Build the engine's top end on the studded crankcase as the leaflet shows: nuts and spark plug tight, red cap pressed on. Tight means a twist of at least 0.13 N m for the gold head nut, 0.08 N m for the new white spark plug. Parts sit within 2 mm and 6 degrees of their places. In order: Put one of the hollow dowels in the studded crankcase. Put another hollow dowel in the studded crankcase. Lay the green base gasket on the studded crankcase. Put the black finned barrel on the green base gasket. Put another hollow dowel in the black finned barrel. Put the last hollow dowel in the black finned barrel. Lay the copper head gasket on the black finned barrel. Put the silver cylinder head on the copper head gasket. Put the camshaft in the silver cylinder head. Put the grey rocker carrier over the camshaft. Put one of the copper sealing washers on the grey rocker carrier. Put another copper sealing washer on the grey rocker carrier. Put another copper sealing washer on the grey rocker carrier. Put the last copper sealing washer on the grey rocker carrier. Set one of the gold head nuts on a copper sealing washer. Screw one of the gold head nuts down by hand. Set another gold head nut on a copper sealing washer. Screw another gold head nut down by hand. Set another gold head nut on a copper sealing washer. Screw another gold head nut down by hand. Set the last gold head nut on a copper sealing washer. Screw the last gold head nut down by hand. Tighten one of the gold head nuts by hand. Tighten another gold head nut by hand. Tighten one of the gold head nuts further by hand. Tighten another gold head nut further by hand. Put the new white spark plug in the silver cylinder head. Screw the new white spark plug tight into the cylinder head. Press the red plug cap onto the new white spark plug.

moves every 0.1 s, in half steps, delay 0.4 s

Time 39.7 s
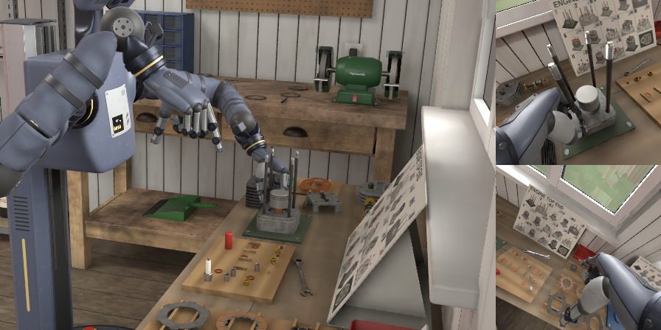C517 R481576513501599517597503477072t515488623i515605624m506544575r490540566l478539560e405584487 L523644629491593464403500525010t515471625i515435626m507456574r491460566l479461559e486595733

R532506548e533480503
R529504548497498500500e528474501
R526502545496498502500e529472504 Le500500500
R522502541494498500500e526472504 Le500502500
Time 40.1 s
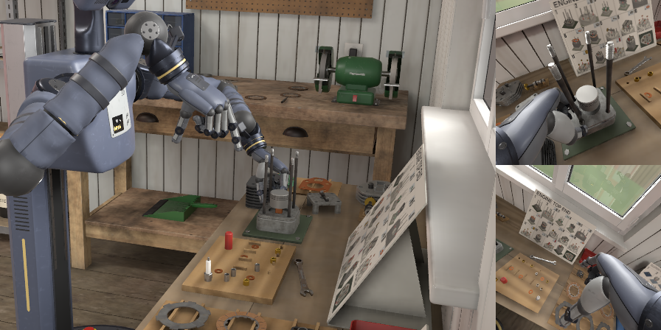C517 R489578524500598518598504479072t515488623i515605624m506544575r490540566l478539560e413581487 L523644629491593464403500525010t515471625i515435626m507456574r491460566l479461559e486595733

R520502537493500499500e523470507
R516502533493500499500e517468505
R513502530494500500500e514466505 Li500501500
R513502525493502499500e517468508
